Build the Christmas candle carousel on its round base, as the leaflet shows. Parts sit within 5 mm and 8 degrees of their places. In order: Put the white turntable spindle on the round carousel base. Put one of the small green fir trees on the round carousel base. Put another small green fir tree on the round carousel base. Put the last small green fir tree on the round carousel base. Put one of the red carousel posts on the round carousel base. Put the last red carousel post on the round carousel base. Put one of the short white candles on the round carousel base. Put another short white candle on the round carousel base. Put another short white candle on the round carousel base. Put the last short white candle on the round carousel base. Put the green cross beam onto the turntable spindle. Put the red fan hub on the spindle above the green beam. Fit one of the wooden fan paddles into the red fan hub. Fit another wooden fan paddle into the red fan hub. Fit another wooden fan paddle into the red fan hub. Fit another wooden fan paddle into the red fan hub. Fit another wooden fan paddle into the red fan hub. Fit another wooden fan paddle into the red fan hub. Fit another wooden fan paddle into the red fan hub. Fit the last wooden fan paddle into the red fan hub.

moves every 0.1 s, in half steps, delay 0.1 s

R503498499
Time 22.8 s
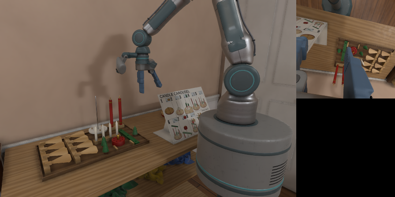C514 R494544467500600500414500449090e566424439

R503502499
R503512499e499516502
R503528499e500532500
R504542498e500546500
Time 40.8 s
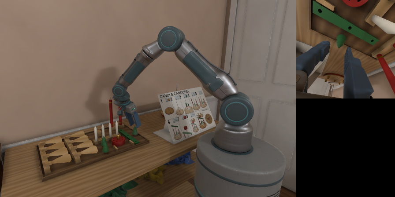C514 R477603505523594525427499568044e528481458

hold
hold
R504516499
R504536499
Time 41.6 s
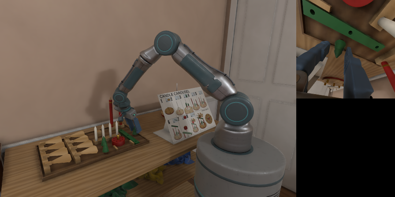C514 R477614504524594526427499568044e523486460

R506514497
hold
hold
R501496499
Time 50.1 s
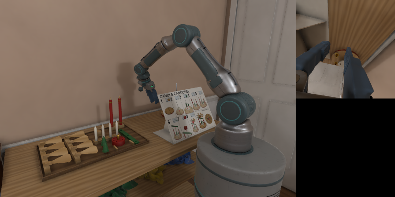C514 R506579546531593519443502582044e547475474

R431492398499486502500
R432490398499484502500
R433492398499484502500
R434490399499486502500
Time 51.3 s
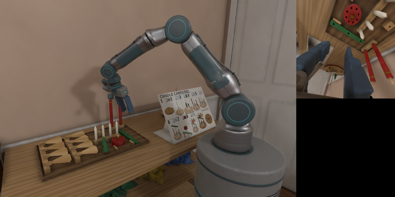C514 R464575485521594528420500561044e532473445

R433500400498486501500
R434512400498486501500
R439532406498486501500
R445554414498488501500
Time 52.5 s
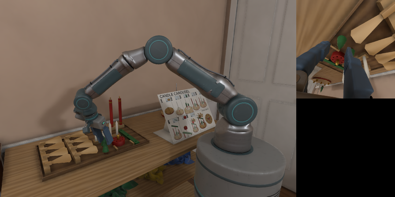C514 R442603454517594531412500548044e512493431

R502496499
hold
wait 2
R504496500
R505496502
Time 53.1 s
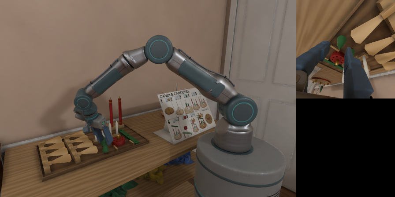C514 R442603454516594530412500547044e512493431

R505496502
hold
hold
R502516499
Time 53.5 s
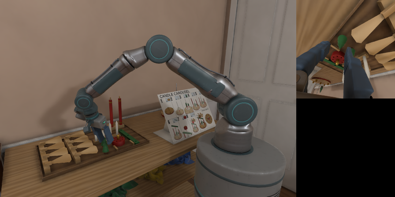C514 R442603454516594530412500547044e512492431

R503534501
R503548501
R503546501
R504540500
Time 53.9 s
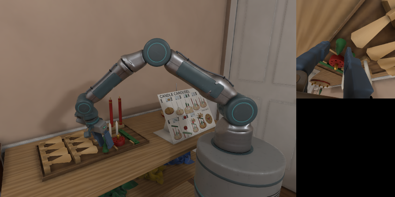C514 R442612454517594530412500547044e509497431

R505528497
R505512497
hold
hold
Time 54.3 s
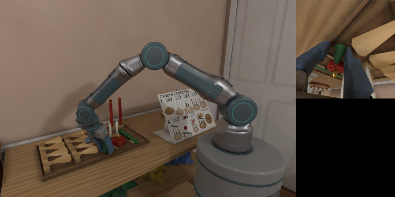C514 R443616454516594530412500547044e508498431

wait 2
R502498499500500500460
R502498499500500500460
R503498501500500500460
R503496501500500500461
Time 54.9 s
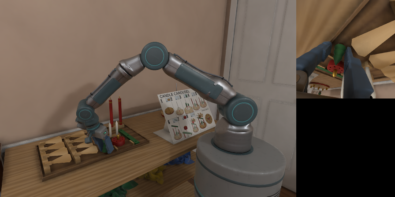C514 R442616454516594530412500547030e508499431

hold
hold
R504482500
R507454505
R521432523497496504500
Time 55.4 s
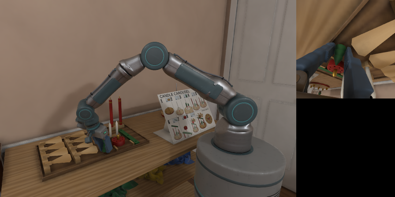C514 R443614454517594530412500547030e510496432

R542426550491490505500
R557428572488484506500
R562430581485484505500
R562432579486484504500
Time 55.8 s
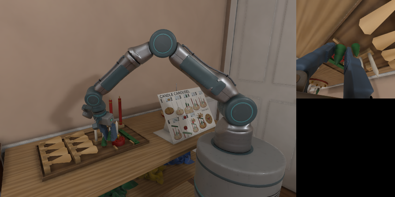C514 R451600465511596526408500540030e522481439

R562434580488484503500
R564436583489484504500
R564442588489486504500
R563450593492488502500
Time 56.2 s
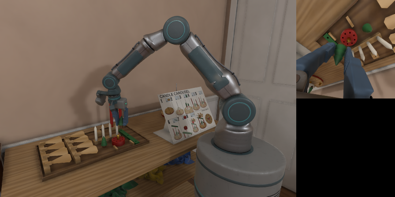C514 R463588482505598517404500529030e537471448

R560462599494490500500
R561474602
R560484607500496500500
R560492607502496500500
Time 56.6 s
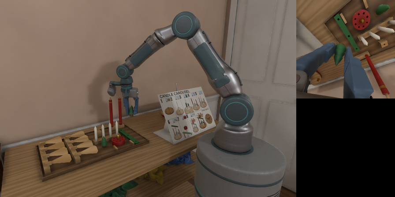C514 R475581502504599513403500524030e545468456

R564496606502494500500
R566500604502492500500
R571500602504490499500
R574502598504490497500
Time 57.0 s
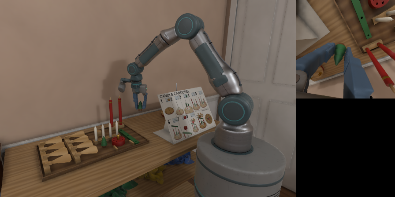C514 R488581523503599514402500519030e550468465

R576502596504490497500
R579506595504488499500
R583506592504486499500
R586508589504484500500
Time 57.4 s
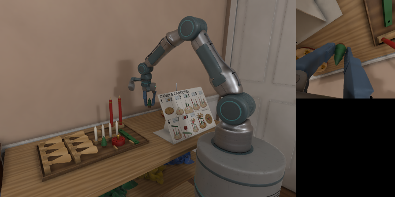C514 R503582543502599516401501510030e556469473

R588508587504482498500
R589510583504482498500
R590510580504480498500
R593512578504480500500
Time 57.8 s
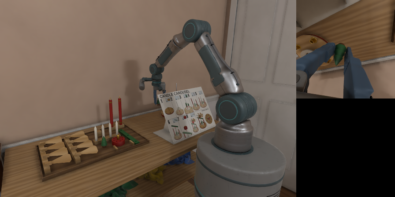C514 R520585560501598517400501498030e563471481

R594514577504478500500
R596516575506478501500
R595516575508476499500
R596520571510474500500
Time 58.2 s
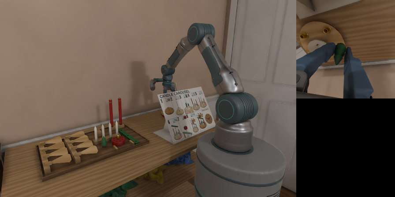C514 R539588576497598520402501482030e571474489

R592524569516472501500
R576528558518476503500
R553534538514484502500
R527528519510490502500
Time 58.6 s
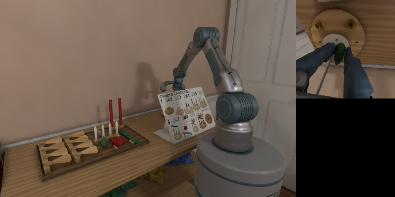C514 R556594589492596528406502465030e579478496

hold
R501500498
hold
hold
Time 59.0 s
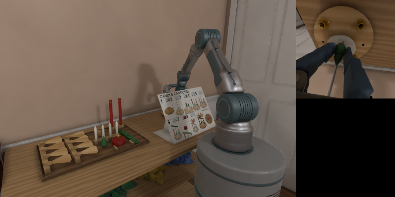C514 R558597591490595531407503463030e580478497

hold
hold
R497496497
R493496495
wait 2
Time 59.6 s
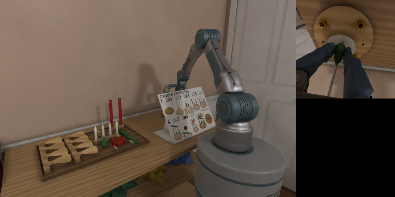C514 R558597590490595531407503463030e579478496

hold
R500504496501500503500
R498512495503500503500
R498514495
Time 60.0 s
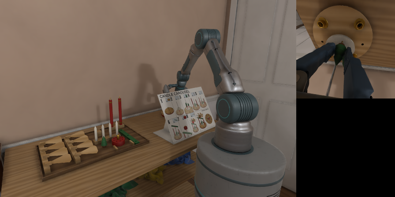C514 R558598590489594531407502463030e580478497

R497510497
R499506497
R502508496
R502512496
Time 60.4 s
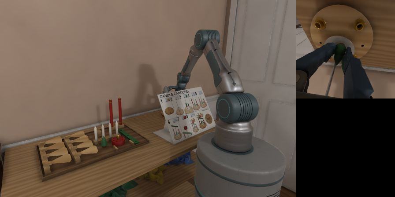C514 R557600590489594532407502463030e579479498

R500514496
R499508497
hold
hold
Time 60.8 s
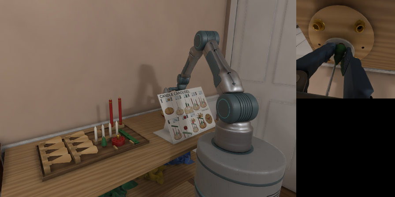C514 R557603590489594532407502463030e579480499

hold
R499498497500500500514
hold
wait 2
R501496498
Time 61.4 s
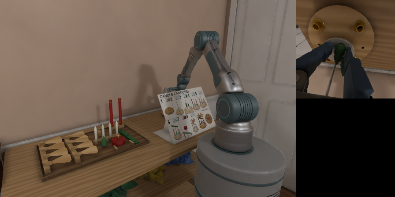C514 R557603590489594532407502463044e579480499

hold
R499492497
R499474493
R498452490
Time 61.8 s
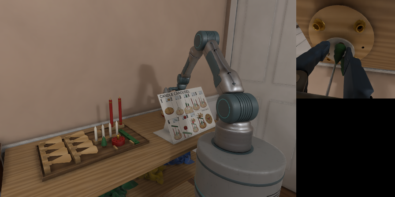C514 R557601590489594531407502463044e579479498

R499424487
R497408481498498499500
R482408466493492497500
R459424448487486495500
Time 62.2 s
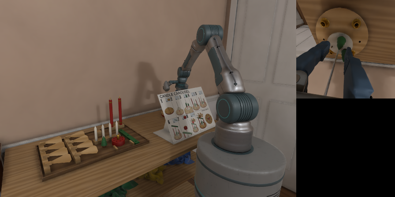C514 R556585586489595530408502461044e581472489

R437444430481480489500
R426460418477476489500
R421470413479472489500
R423474411483470490500
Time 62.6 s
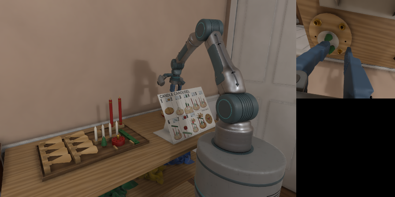C514 R543576571492598516415502447044e575468482

R421478408488470492500
R421482408492470497500
R424484407497470500500
R426486406499470501500
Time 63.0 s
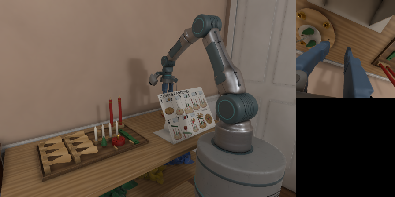C514 R527573553494599509428502430044e570464473

R426488407500468503500
R425488408500466506500
R425490406499466506500
R426490406501464504500
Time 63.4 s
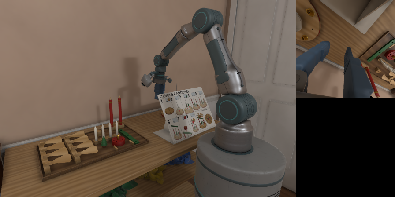C514 R512571535490599508446501416044e568461463

R427492407502464506500
R430492409502462508500
R432492410500462509500
R434494412499462509500
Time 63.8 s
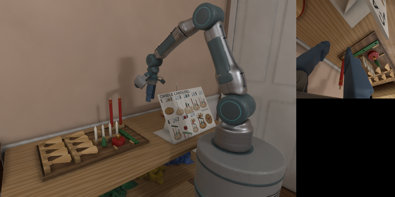C514 R497569517484599506469501405044e566458455

R437496417499462509500
R441498420500462510500
R444498423500462512500
R443502424499462512500
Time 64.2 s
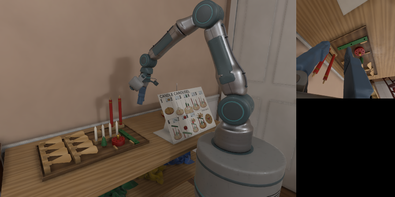C514 R485569501477597502495501400044e565458451

R437516427498466512500
R430532424498472514500
R426546425497478514500
R426556430496482514500
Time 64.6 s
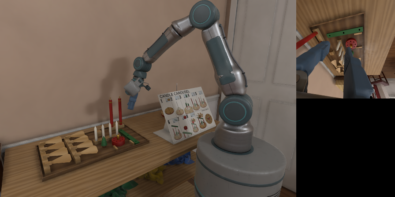C514 R471575486470595496516501401044e558460449

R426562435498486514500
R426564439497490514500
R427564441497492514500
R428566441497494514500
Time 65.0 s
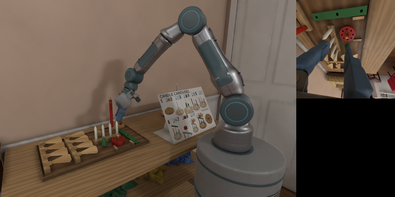C514 R455588473463592491524501403044e545466450

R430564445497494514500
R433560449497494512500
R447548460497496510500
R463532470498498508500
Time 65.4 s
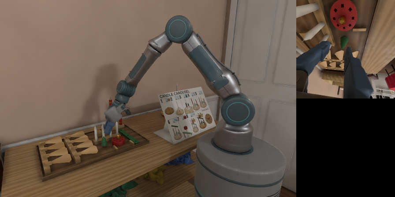C514 R442600462457590488528501404044e532474449

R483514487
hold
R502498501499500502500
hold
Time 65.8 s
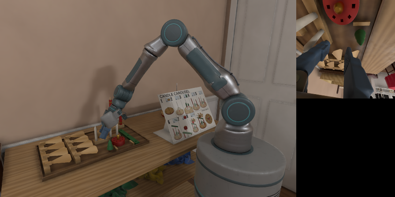C514 R439602461455588487529500404044e530476449

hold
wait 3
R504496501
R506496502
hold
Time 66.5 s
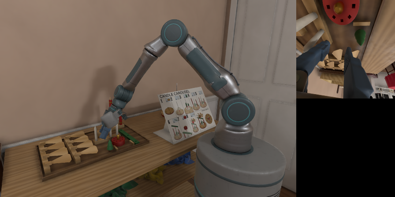C514 R440602461455588487529500404044e530476449

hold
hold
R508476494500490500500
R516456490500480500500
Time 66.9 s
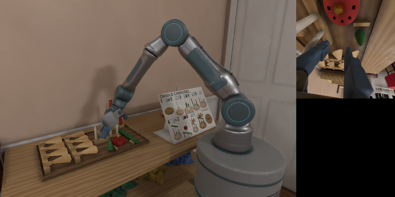C514 R440602461455588487529500404044e531475449

R523452487499470502500
R528468483500462500500
R530482481500458500500
R530486482500458500500
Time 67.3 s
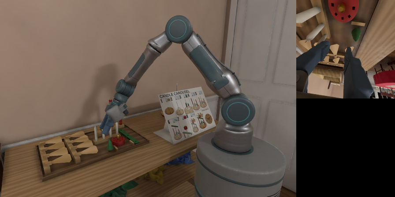C514 R444595458459588477550501413044e535472450

R532490480499460502500
R530496480500460500500
R531510479498460499500
R530524482499460499500
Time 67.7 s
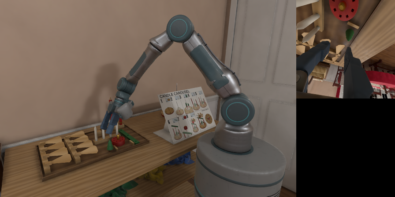C514 R450594454466588467572501431044e536472451

R523540487498470501500
R517546492500482500500
R509534496
R503512498500498500500
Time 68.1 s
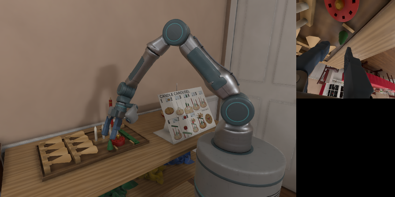C514 R454602452473588461584501445044e531477453

hold
hold
hold
R502516499
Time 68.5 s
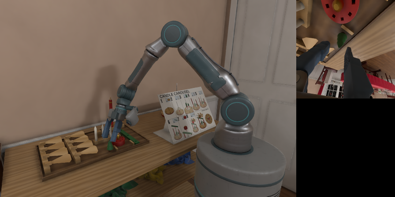C514 R454603452473588460584501445044e531477453

R502534499
R502550499
R500548500
R500540500
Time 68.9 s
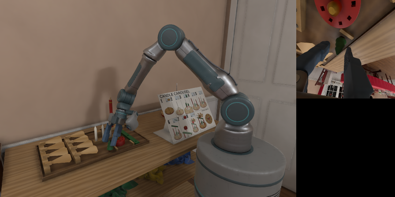C514 R453612452473588460584501445044e526482455

R500528500
R500514500
hold
hold
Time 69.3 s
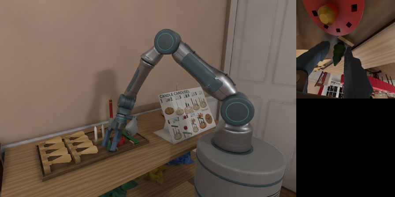C514 R453616452473588460584501445044e524484456

hold
R503496501500500500460
R503496501498500501460
R503496501498500501460
R503498498500500500469
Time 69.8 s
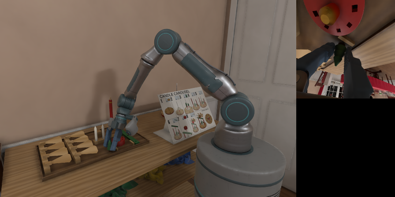C514 R453616452473587460584501445031e524484456

hold
hold
R504482502
R507456507
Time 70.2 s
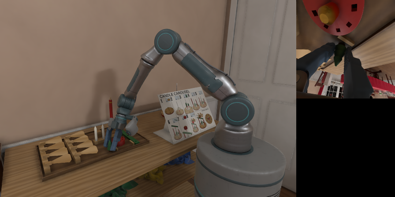C514 R453615452473588460584501445031e524484456

R518430524500504500500
R533418548500506500500
R545416568498508501500
R551418579498510501500
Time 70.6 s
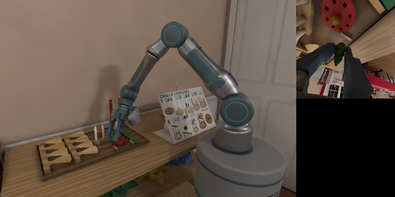C514 R458600460471587461582501442031e535475457

R550422579500510500500
R552422578499510498500
R557426580499508498500
R560432583500508500500
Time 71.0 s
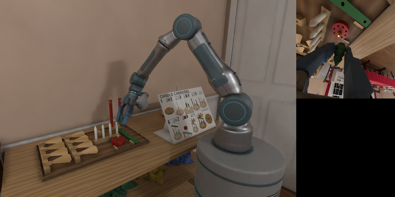C514 R469585476469587462577500437031e548467460

R564438584502508499500
R568444584502506499500
R575450586502506499500
R577458587
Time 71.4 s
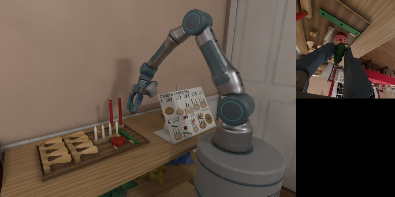C514 R482574493467587464574501433031e559463463

R581464586501504499500
R584472586501504499500
R585478585
R587482586501502499500
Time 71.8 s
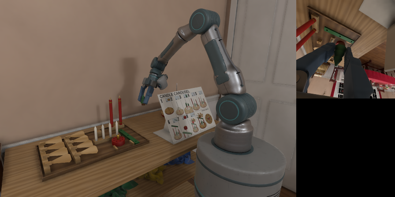C514 R499568511466587465572501431031e567462467

R587484586500502497500
R587484586
R585484585501502499500
R586482584
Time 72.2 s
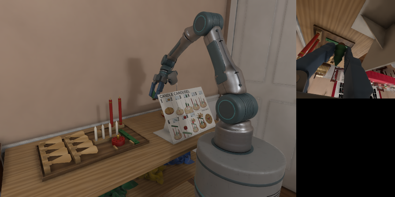C514 R516565528466588466571500430031e573464474

R586482584501504499500
R587484585
R585484584501502499500
R585484585503502497500
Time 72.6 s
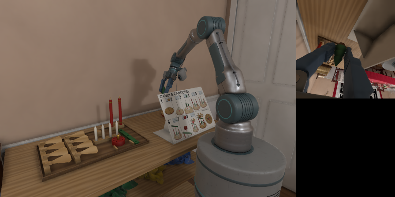C514 R534562545466588467570500429031e579468483

R584484583
R585484584501502499500
R586484584501502499500
R584482582501504499500
